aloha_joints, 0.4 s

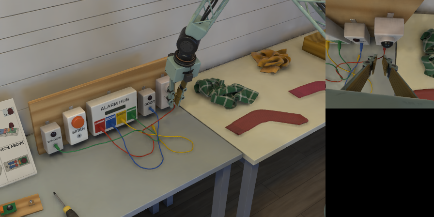R joints 71 47 105 -22 16 46, 276 -813 106, -2 -26 -97, -99 11 -1, 23. Torso joints 203. Camera 1257 413 1127, -50 -66 -56, -80 59 1
[1.236, 0.817, 1.824, -0.379, 0.279, 0.801, 0.13, 0.203]

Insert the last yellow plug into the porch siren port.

[1.177, 0.834, 1.758, -0.276, 0.423, 0.934, 0.13, 0.203]
